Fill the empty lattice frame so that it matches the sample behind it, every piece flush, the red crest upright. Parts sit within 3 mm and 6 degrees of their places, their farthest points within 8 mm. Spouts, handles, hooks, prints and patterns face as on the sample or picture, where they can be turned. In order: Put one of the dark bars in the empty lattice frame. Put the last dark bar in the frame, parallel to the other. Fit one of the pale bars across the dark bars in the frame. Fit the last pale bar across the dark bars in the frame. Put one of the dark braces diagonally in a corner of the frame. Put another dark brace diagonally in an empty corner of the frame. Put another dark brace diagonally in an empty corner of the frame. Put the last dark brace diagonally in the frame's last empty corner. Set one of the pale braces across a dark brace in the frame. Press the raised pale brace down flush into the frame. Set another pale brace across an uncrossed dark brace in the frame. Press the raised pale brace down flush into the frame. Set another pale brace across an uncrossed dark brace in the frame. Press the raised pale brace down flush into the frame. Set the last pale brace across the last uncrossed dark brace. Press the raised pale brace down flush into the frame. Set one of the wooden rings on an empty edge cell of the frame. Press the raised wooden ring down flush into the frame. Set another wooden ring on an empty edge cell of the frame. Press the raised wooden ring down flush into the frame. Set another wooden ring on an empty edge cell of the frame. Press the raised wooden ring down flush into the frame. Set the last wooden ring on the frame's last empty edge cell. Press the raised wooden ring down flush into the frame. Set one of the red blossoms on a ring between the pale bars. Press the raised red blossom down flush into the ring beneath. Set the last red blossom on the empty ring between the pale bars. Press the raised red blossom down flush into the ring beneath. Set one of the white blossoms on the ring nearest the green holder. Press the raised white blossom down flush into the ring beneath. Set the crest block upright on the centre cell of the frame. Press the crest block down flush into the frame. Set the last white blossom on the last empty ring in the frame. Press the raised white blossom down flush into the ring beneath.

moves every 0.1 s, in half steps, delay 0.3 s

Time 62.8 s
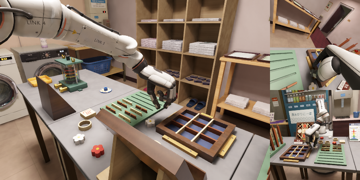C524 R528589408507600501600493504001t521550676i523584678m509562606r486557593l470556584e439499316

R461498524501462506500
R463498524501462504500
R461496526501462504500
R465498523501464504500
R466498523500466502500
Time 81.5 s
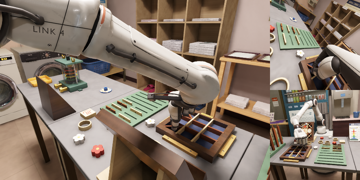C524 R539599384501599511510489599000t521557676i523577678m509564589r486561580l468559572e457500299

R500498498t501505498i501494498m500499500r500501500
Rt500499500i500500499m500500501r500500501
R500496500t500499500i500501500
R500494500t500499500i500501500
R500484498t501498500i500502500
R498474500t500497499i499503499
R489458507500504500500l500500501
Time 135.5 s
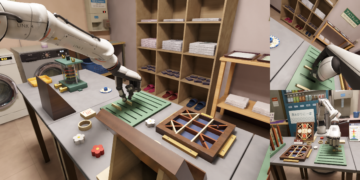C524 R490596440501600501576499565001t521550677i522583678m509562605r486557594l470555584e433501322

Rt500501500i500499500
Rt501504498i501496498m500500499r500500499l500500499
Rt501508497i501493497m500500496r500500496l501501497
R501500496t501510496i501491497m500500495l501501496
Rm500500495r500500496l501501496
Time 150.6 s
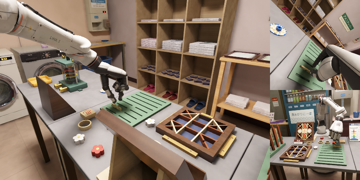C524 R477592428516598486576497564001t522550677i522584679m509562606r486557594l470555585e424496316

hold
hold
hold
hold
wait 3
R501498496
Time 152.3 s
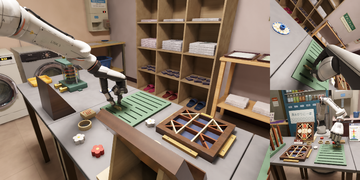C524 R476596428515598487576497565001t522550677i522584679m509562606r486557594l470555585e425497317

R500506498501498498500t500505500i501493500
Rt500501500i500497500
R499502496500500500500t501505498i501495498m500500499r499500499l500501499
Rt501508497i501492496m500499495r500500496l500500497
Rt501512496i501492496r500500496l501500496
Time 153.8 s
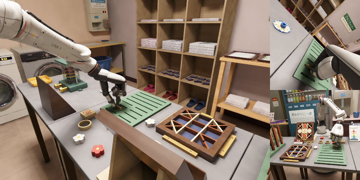C524 R477596428515598487576497565000t521554677i523576679m509562593r486557583l470557575e424496316

R582484432502478501500t501507498i501492498m500500502
R584494432502478501500t501508497i501491497m500500501
R582498432502478500500t502509497i502490497m500500499r500501499l501501499
R582498432504478499500t502510497i502489496m500501498r499501498
R575496436504480499500t502511497i502488496m500501497r499501497l500501498
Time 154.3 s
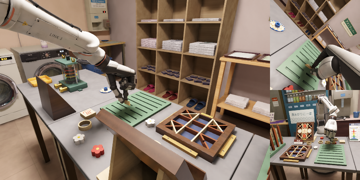C524 R489586418517598490567496574000t521554677i523577679m509563592r486559582l469558575e426492304

R570498442502482500500
R567498444502482500500
R565498447502482501500r500501499
R565496447502482500500
R565498447502482500500
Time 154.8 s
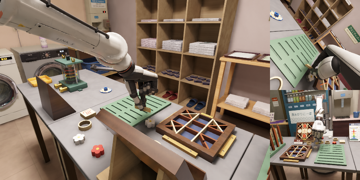C524 R510586401518598495551495586000t521554677i523576679m509564590r485560580l469559573e429490295

R567500444502482500500
R572500441502482501500
R581498437502478501500
R583498434502476500500
R582498432502478500500
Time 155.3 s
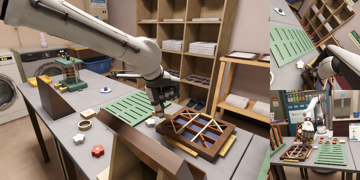C524 R530586386518598501534493594000t522554677i523576679m509564590r486561580l469559572e437491293

R581500435500478500500
R576502440500480502500
R562508450500484502500
R542516463500488500500
R522522480
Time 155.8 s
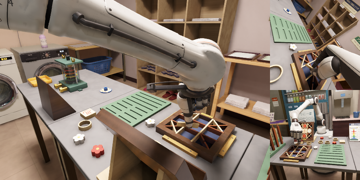C524 R550586370517598506516492598000t522554677i523576679m509564590r486561580l469559572e450495292

R508522492
R500516498500500498500
Rt501508497i501491497m500500499
Rt501506498i501494498m500499501r500500501l501500501
R498498500m500499503r500499502l501499502
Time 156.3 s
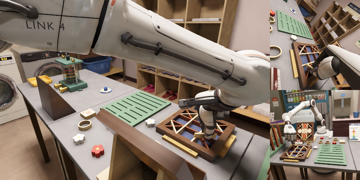C524 R561591362516599507507491599000t522554677i523576679m509564590r486561580l469559572e460501292

Rm500499504r500499503l501499503
Rr500499503
hold
Rm500500502l501499501
hold
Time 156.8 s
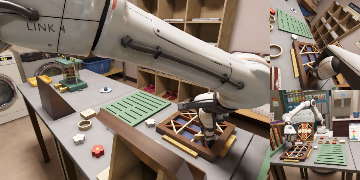C524 R561592362516598507506492599000t521554677i523577679m509563592r486560582l469558574e460501292

hold
hold
hold
R498498500
R496498501
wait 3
R500498500496498501500
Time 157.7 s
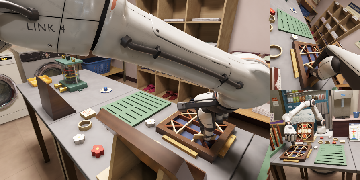C524 R561592362516598507506492599000t521554677i523577679m509563595r486559584l470557576e460501292

R499498502492498502500
R497500505486498501500
R497500505480498501500
R499498504482498502500i501493498
R499498502488498501500
R500500500
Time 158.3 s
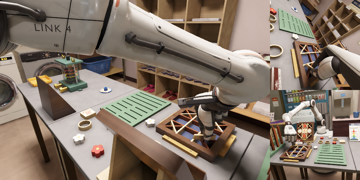C524 R561592363515599502505497600000t521554677i523577679m509563595r486559584l470557576e461501294

R498504500
R498504500
R498504499
R500500498
R501500498500500498500
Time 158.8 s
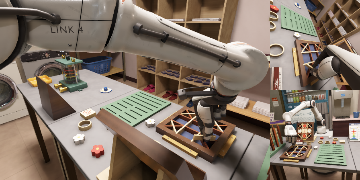C524 R560593363514599492504507600000t521554677i523577679m509563595r486559584l470557576e463503296

R500500500501500496500
R496502499501500494500
R496504499501500494500
R496504499501500496500
hold
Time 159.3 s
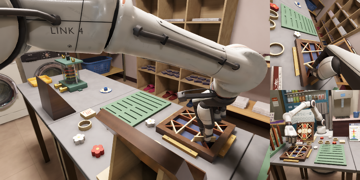C524 R561594363516598493504507600000t521554677i523577679m509563595r486559584l470557576e462502296

R498500499500500498500
Rt502507499i501492498
Rt502508498i501491497m500500498r500500499l500501499
Rt502509498i502490497m500500497r500501498l500501498
Rt502510497m500501496r500501497l500501497
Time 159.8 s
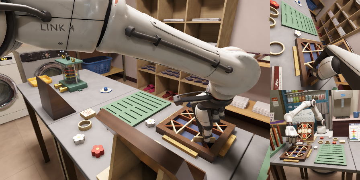C524 R561595363519598493505507600000t521554677i523577679m509563595r486559584l470557576e460501296

Rt502511496i502489496m500501497r500501497
Rt502512496i502488496m500501498
Rt501509498i501491497m500500499
R498498499t500503499i500497499m500500501r500500501
R498496499t500499500i500501500l500500501
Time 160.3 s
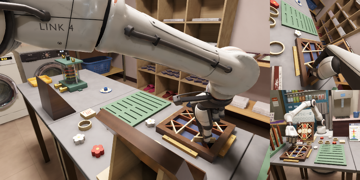C524 R561595363519598493505507600000t522554677i523576679m509564591r486560581l469559573e460501296

R498494500t500498500i500501500
R498492500i500502500
R500486500t501498500i500502500
R500478498t500495500i499507500m500499502r500499502l501499501
R498476499t500497500i499505500m500500503r499500504l501497504
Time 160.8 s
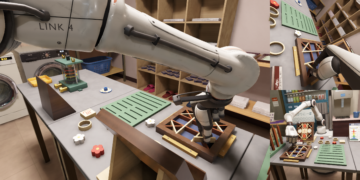C524 R560594363519598493504507600000t521552677i523578679m509564591r486560581l469559574e460501296

R498476499t500499500m500497507r499500505l500499503
R498482490m499499505r500500505l501497505
R496490483i500500499l502498504
R493498479498500499500m500500503r500500503l502498504
R493504481m500500503r500500503
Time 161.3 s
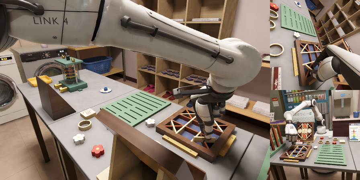C524 R560589363520598493505507600002t521549677i522584679m509562597r485560586l469557577e459500295

R497508486m500500503l500500502
R499514494m500500503r500499502l500501502
R500518498m500500503
R500522498m500500503r500499501l500501502
R497524497r500499501
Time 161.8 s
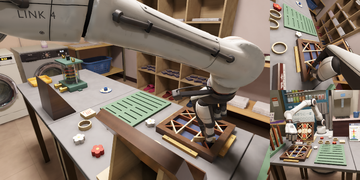C524 R559590359520598492505508600002t521549677i522583678m509562601r486560591l470554582e457499293

R495530497i500501501r500499501
R495536495m500500501r500499501
R496542493i499503502r500499501
R496544493i499505502
R496544491495500503500i499506502
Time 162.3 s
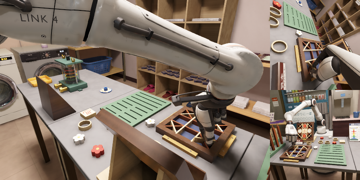C524 R560592359521597493505506600000t521549677i523580677m509562605r486558593l470555585e458499294

Ri499507502
R497522495i499508502
Ri499508502
Ri499508502
Ri499509502
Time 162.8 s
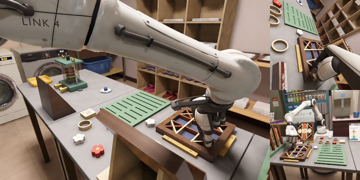C524 R560595359521598493505506600001t522549677i523581677m509562606r486557594l470555585e458500294

hold
R497520497i499510503
R497510497
R497500497
R500488498i499509502
R498476500
R498454500i500498499
R498440499i501494498
R500450498
